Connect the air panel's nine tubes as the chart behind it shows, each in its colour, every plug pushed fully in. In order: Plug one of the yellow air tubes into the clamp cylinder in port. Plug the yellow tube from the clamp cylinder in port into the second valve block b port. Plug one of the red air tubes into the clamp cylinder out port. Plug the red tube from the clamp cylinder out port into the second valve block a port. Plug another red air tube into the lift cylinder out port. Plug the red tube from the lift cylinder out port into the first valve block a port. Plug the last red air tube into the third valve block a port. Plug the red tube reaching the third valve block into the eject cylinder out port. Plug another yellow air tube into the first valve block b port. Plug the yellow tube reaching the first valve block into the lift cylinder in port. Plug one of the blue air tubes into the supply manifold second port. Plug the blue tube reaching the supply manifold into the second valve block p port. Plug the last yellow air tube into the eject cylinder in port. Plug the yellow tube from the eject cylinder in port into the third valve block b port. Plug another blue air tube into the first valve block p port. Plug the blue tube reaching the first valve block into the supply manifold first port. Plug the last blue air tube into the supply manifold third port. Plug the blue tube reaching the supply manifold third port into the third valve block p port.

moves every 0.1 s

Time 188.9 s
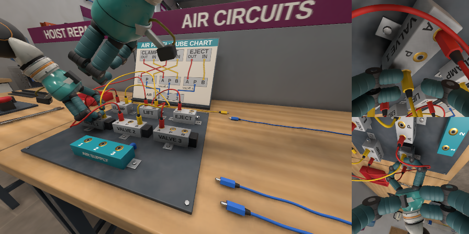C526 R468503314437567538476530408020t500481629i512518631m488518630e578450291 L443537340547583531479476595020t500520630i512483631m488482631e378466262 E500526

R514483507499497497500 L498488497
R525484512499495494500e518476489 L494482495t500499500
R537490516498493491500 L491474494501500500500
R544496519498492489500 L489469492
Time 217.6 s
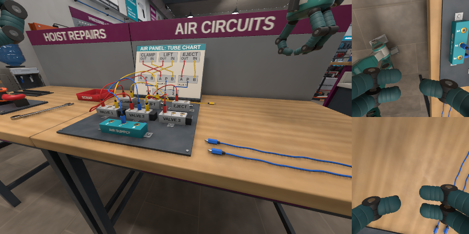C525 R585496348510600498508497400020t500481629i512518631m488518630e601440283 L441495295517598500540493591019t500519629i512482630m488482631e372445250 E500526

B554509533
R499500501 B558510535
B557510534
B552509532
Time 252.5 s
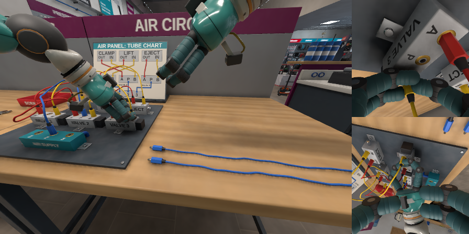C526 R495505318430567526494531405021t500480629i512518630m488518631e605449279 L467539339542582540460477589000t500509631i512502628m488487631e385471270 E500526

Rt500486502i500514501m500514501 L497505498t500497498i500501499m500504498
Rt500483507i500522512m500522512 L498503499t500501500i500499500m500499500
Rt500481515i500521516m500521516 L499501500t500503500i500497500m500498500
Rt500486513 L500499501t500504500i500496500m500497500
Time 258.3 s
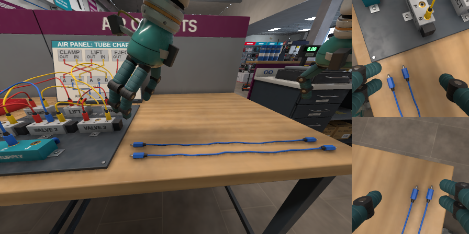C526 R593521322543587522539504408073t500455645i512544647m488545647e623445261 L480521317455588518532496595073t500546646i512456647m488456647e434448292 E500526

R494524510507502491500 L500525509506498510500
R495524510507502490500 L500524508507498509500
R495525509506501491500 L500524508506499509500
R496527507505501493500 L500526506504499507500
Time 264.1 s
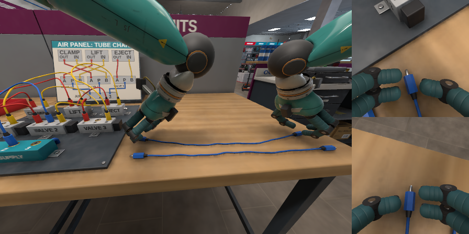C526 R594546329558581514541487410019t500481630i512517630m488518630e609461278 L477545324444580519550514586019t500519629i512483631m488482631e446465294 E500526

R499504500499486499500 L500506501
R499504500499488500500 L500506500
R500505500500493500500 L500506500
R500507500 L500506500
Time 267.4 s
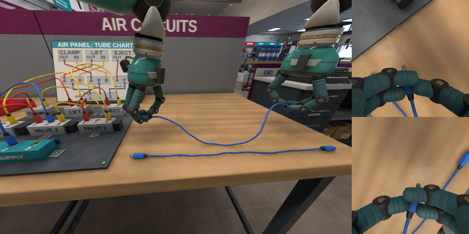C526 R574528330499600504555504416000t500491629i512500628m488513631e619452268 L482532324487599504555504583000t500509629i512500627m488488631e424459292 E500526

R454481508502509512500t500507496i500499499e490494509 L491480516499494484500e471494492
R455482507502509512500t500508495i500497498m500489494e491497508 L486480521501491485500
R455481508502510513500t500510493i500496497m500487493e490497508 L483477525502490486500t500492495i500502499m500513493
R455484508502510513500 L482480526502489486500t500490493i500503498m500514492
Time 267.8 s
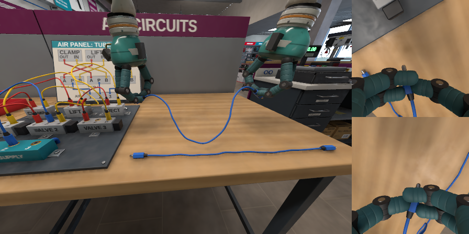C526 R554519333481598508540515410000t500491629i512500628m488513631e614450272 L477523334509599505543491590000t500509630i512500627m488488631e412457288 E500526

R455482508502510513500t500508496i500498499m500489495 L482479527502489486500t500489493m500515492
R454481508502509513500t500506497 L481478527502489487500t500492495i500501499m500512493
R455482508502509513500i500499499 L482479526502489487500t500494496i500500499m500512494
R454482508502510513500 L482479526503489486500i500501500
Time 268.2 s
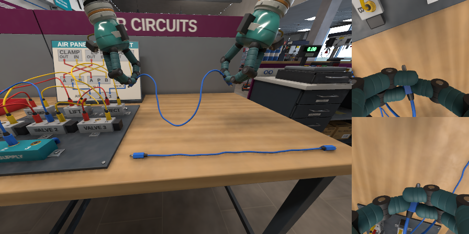C526 R534511337464592514523524406000t500491630i512500628m488513631e609449276 L469513346528595511525481595000t500509630i512500627m488488631e404457283 E500526

R454482508502510513500 L482479525503489487500i500501500
R454482507502510513500 L482479526503489487500t500492495i500502499m500513492
R454482507502510512500e484495509 L482479526503489486500t500490493i500503498m500514491
R454482508503509512500e482494510 L482480525502489486500t500489493m500515491
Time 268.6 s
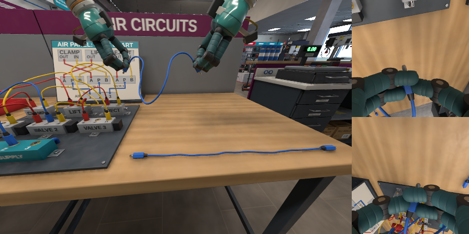C526 R513502340451584523503529404000t500491630i512500628m488513631e602448281 L462504357544587521504475597000t500510630i512500627m488488631e398458280 E500526

R454482508503509513500e481496510 L482479526502489486500t500490494m500514492
R455482507502510513500t500508495i500498498m500489493 L483480526503490487500t500493496i500501500m500512493
R456481508502510513500t500507496i500498499m500489494 L483479525503490487500
R458484507502509512500 L484482523502490488500
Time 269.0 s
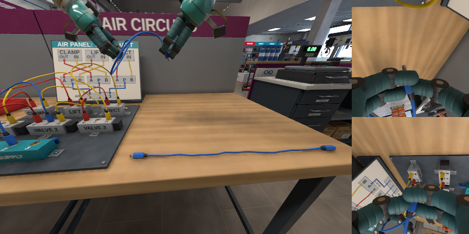C526 R493494343440573534484530406000t500491630i512500628m488513631e593446285 L454495369556576532483473595000t500510630i512500628m488488631e397460280 E500526

R466488505502507509500 L487485519502492490500t500491494i500502498m500513492
R477491503501504506500 L492490512502494493500t500489493i500503497m500515491
R490495502501502504500 L496495506t500488493
Lt500492495i500501499m500513492
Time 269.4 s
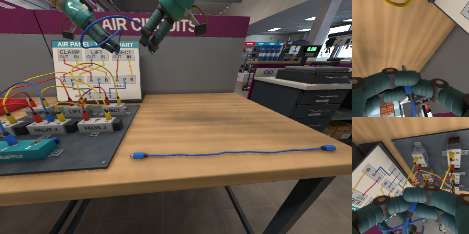C526 R484491345436567538476530407000t500491630i512500628m488513631e587446287 L451491373560571537474473593000t500509630i512501627m488488631e397460280 E500526

R501500500 L501500500t500493496m500512493
Li500501500
hold
Lt500491495i500502499m500514492
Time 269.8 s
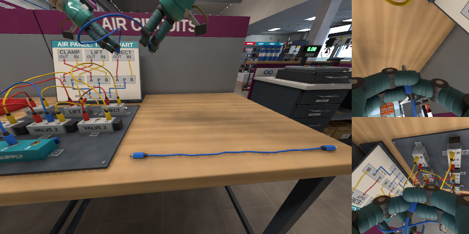C526 R484491345436567538476530408000t500491630i512500628m488513631e588446287 L451491373560571537474473593000t500510630i512500628m488488631e397460280 E500526

Lt500489493i500503498m500515491
Li500504497m500516490
B500501504
Lt500492495i500501499m500513492 B498505516
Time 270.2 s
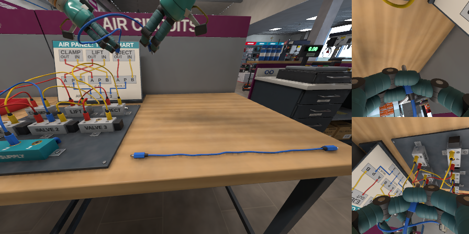C526 R484491345436567538476530408000t500491630i512500628m488513631e588446287 L452491373560571537475473593000t500509630i512501628m488488631e397460280 E500526

Lt500493496m500512493 B495511531
B493516546
Lt500492495m500513492 B491520558
Lt500490494i500503498m500514491 B489523566
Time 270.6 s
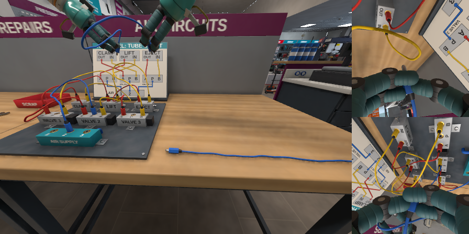C526 R484491345436567538476530408000t500491630i512500628m488513631e591446285 L451491373560571537474473593000t500509630i512500628m488488631e400460283 E500526

Lt500489493i500504497m500516490 B489524568
B489523567
Lt500491494i500503498m500515491 B490520560
Lt500493496i500500499m500513492 B492517550
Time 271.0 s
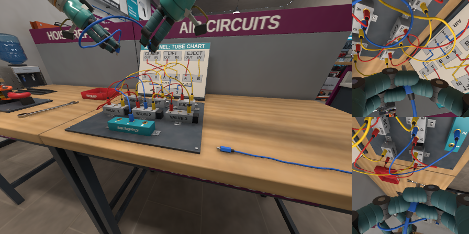C526 R484491345436567538476530408000t500491630i512500628m488513631e591446286 L451491373560571537474473593000t500509630i512501628m488488631e400461282 E500526

B495513537
B497507520
Lt500491494i500503498m500515491
Lt500489493i500504498m500516490
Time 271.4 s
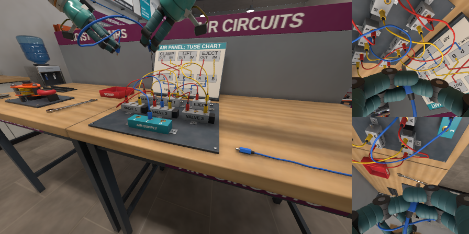C526 R484491345436567538476530408000t500491630i512500628m488513631e588446287 L452491373560571537475473593000t500509630i512500627m488488631e397461280 E500526

hold
Lt500492495i500502499m500514491
Rt500506497m500489493 Lt500493496i500500499m500513492
R499500500
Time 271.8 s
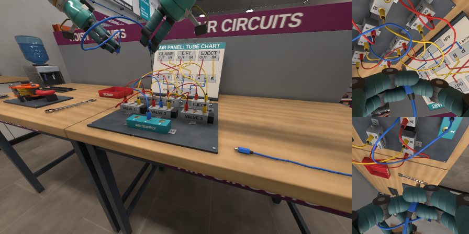C526 R484491345436567538476530408000t500491630i512500628m488513631e588446287 L451491373560571537475473593000t500509630i512500628m488488631e397461280 E500526

Li500501499
Lt500491494i500503498m500515490
Lt500489493i500504498m500516490
Rt500508495i500497498m500487492
R499503501t500510494i500496497m500486491 L500504500t500492495i500501499m500514491
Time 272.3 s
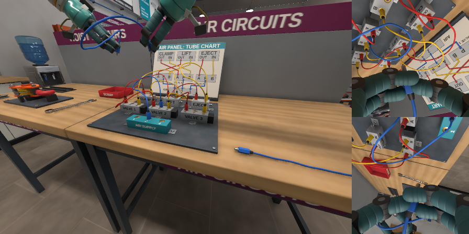C526 R484491345436567538476530408000t500491630i512500628m488513631e588446287 L451491373560571537475473593000t500509630i512501628m488488631e397460280 E500526

R496511502t500509494 L502512500t500493496m500513492
R492520504t500506497i500499499m500489493 L503523501i500500499
R488528507 L504534501499500499500i500501499
R488529507 L505542501t500491494i500503498m500515490
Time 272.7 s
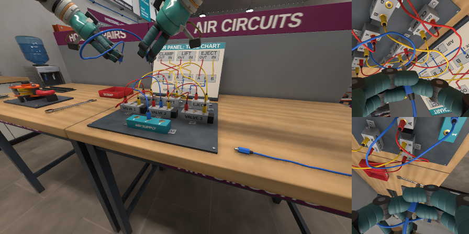C526 R481499346436567538476530408000t500491630i512500628m488513631e584450289 L453500373560571537475473593000t500509630i512500628m488488631e397465280 E500526

R491521505i500498498m500488492 L506545502t500487490i500504497m500514493
R495511502501501500500t500508495i500497497m500487491 L506545501499500500500
Rt500510494i500495497m500485491 L505544501499499499500t500490493i500502499m500511495
Rt500509494i500496497m500486491 L505541501t500491494i500501499
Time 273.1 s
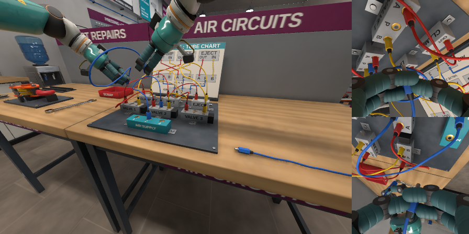C526 R478505348436567539476530408000t500491630i512500628m488513631e581453291 L455518374561571536474475593000t500509630i512501627m488488632e399475281 E500526

Rt500506497i500499499m500489493 L503535500m500511495
L501527500
L501518500
Rt500507496i500498498m500488492 L500510500499500500500
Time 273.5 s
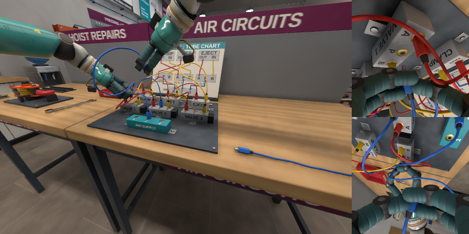C526 R478505348436567539475530408000t500491630i512500628m488513631e581453291 L456532374561570536474475593000t500509630i512500628m488488632e401482281 E500526

Rt500508495i500497498m500487492 L499504500t500490493i500503499m500512494
Lt500488492i500504498m500513493
Rt500506497i500499499m500489493 Lt500486490i500505497m500515492
Lt500485489i500506496m500516491
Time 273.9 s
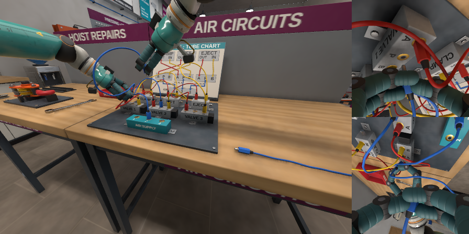C526 R478505348436567539475530408000t500491630i512500628m488513631e581453291 L456533374561571536474476593000t500509630i512501628m488488632e401482281 E500526

Lt500483487i500507495m500518490
Rt500507496i500498498m500488492 Li500508494
R500499500t500509495i500497498m500487491
Rt500510494i500495497m500485491 Lm500519489
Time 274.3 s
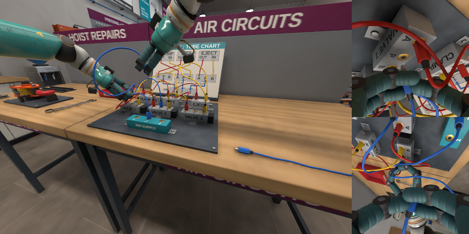C526 R478505348436567539475530408000t500491630i512500628m488513631e581453291 L456533374561571536474476593000t500508630i512501628m488487632e401482281 E500526

Rt500507496i500498498m500488492
Rt500506497i500499499m500489493 Lt500485489i500506496m500517491
Lt500489492i500503498m500514493
Lt500491494i500501499m500512495
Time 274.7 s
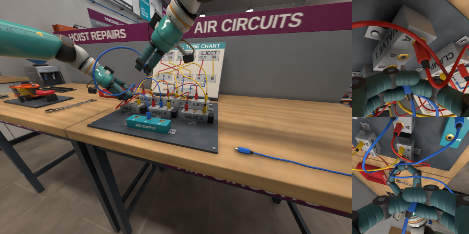C526 R478505348436567539475530408000t500491630i512500628m488513631e581453291 L456533374561571536474476593000t500508630i512501628m488488632e401482281 E500526

L500501500
Rt500508496i500497498m500487492 L501503501
Rt500509494i500496497m500486491 L503507503
L503508503
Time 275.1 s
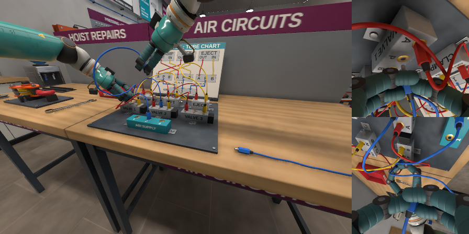C526 R478505348436567539475530408000t500491630i512500628m488513631e581453291 L457534375561571536474476593000t500509630i512501628m488488632e403483282 E500526

Rt500506497i500499499m500489493 L502508502500499500500
L501507502
L500506501
L498505499t500490493m500512494
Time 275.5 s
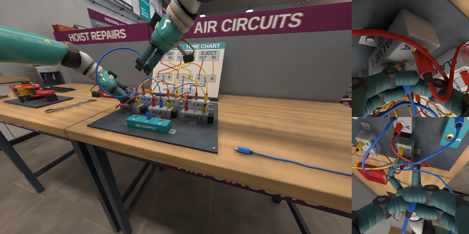C526 R478505348436567539475530408000t500491630i512500628m488513631e581453291 L457537375561571536473475593000t500509630i512501628m488488632e404484282 E500526

Rt500508496i500497498m500487492 L497505498t500488492i500503498m500514493
Rt500509494i500496497m500486491 L495505498t500487490i500505496m500515492
L494506497t500485489i500506496m500516491
Rt500506497i500499499m500489493 L493506496t500484488i500507495m500518490
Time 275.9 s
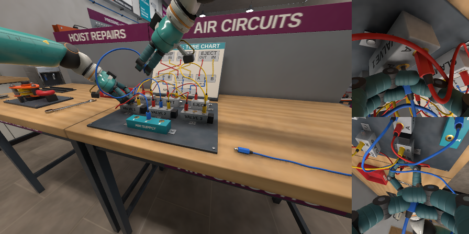C526 R478505348436567539475530408000t500491630i512500628m488513631e581453291 L457537375561570537473475593000t500509630i512501628m488488632e403485282 E500526

L493506496t500482486i500508494m500519489
L493507497498500503500
L493509497497500505500
Rt500508496i500497498m500487492 L494511497496500507500
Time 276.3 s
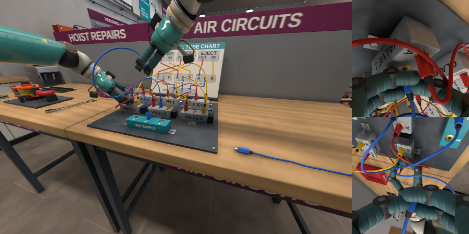C526 R478505348436567539475530408000t500491630i512500628m488513631e581453291 L456537374560572536474476593000t500509630i512502628m488487632e403484282 E500526

Rt500509494i500496497m500486491 L494512497494500509500
L494514497493500510500
R499500501t500506497i500499499m500489493 L495515497494500510500
L495513497496500507500
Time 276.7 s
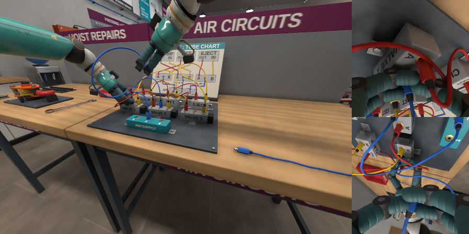C526 R478505348436567539475530408000t500491630i512500628m488513631e581453291 L455539374552580531476479595000t500509630i512502628m488487632e407480285 E500526

hold
L495511497498500502500
Rt500508496i500497498m500487492
Rt500510494i500496497m500485490 Lm500518489
Rt500509495m500486491 L496509498t500487490i500502497m500515492
Rt500506497i500499499m500488493 L497506499t500499496i500491501m500505496
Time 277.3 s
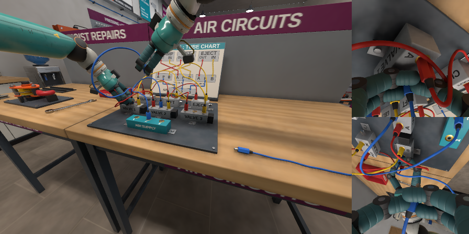C526 R478505348436567539475530408000t500491630i512500628m488513631e581453291 L455539374549582530477479595000t500509630i512502628m488487632e408480285 E500526

L498504499t500509500i500484502m500496498
L499501500t500511501i500486502m500495499
Rt500507496i500498498m500488492 L500498501t500510502i500487502m500494500
Rt500508495i500497498m500487491 L501497500t500507500i500489502m500497500
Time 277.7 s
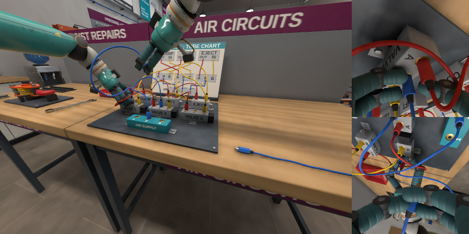C526 R478504348436567539475530408000t500491630i512500628m488513631e581453291 L455539374548583529477480595016t500519630i512487629m488483631e408479286 E500526

Rt500510494i500496497m500485490 L501496500i500491502m500499500
R500501500t500507496i500498498m500487492 L500494500501500499500t500500499i500496501
Rt500506497i500499499m500488493 L497490498t500498500i500500501
R498502498499502500500 L494484496501500499500i500502500
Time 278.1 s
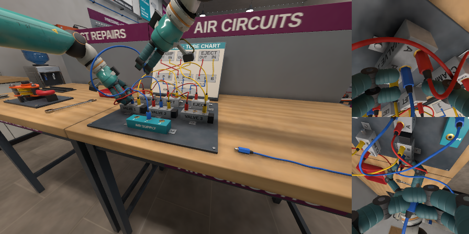C526 R478504348436567539475530408000t500491630i512500628m488513631e581453291 L455536374549582530477480595023t500521629i512480631m488482630e406478285 E500526

R495502495499509499500 L491476495t500498500
R492502491499515499500t500507496i500498498m500488492 L489470493t500499500
R488501487498521499500t500508495i500497498m500487491 L488463492
R487502486498525499500t500510494i500496497m500485491e472491503 L488459491
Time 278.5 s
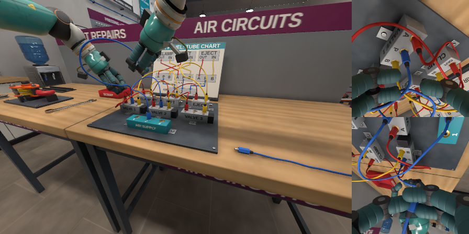C526 R475505344447569549457529414000t500491630i512500628m488512631e576449291 L450523371549582531476479595020t500519629i512482631m488482630e400471282 E500526

R486502486498527499500t500511493i500495496m500485490e466494503 L488462486500504499500
R487506487498526499500t500508496i500497498m500487492e463499503 L487469479501509497500
R489516492499520500500i500498498e467507503 L486481470502516495500
R491527498499513500500t500506497i500499499m500489493e474515503 L485490463503521493500
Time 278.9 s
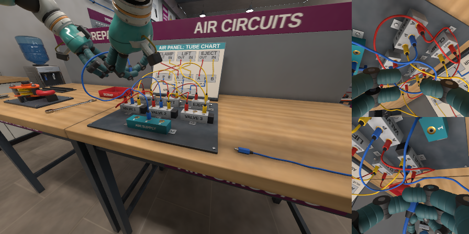C526 R470509340468570563430528434000t500491630i512500628m488512631e561449293 L445509362556579525488478597020t500519629i512482631m488482630e391466275 E500526

R494538503499507499500e482523504 L485495458503524492500
R497545506t500507496m500488492e488528504 L486496457503525492500
R499542505t500508495i500497498m500487492e493527502 L487497460503524492500
R499534504t500510494i500496497m500485491e495522501 L489497464503522492500
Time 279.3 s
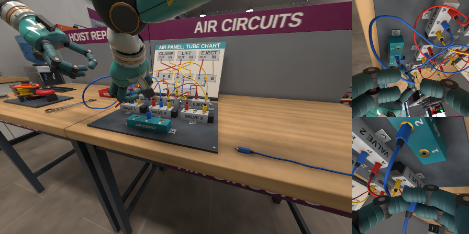C526 R469524341473571564427528438000t500491630i512500628m488512631e555459294 L440506346569572509516474595020t500519629i512482631m488482630e382468267 E500526

R499525501e497516500 L492499474502515495500
R500517500t500512491m500488494e499511500 L496502487500508498500
R500506500t500509494i500498499m500491496 L499498495500504499500
hold
